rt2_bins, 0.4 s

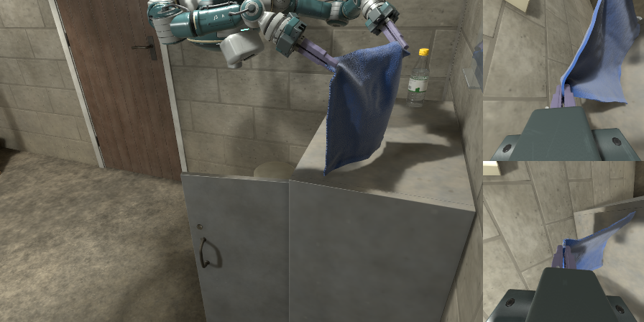R 521 97 1211, 61 60 -51, -56 -13 -82, 3. L 470 357 1208, 85 -7 -52, -49 -45 -75, 3. Camera 1237 -397 1435, -82 29 -49, 36 93 -7

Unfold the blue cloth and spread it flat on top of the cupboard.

0 124 118 141 143 149 108 255 175 121 141 177 108 123 255
